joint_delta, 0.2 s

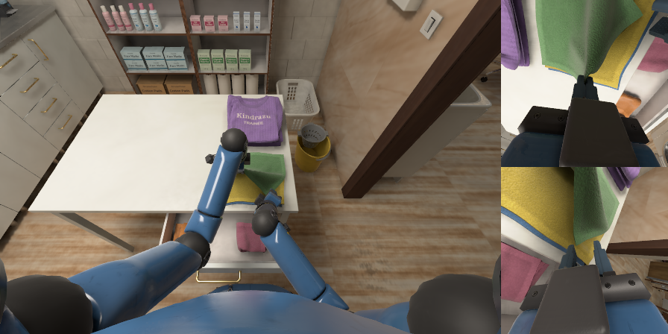R joints -36 -10 113 -36 -71 -13, 476 -75 866, 72 -15 -68, 50 -56 66, 35. L joints -22 22 97 -5 -106 -70, 564 45 926, 23 0 -97, -97 0 -23, 5. Torso joints 682. Base. Head 0 55. Camera 102 0 1598, 57 0 -82, 0 -100 0

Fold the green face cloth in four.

R456496459401539636495 L499498508496503500495 B500500500
